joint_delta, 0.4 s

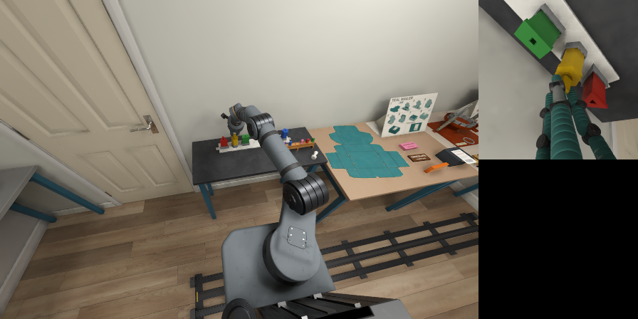R joints 29 -43 75 43 -21 41 99, 824 57 129, 46 1 -89, -89 -3 -46, 24. Torso joints 875. Base. Head -9 52. Camera 14 156 882, 61 -10 -79, -16 -99 0

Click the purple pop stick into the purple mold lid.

R503495506486498516493507 B500500500
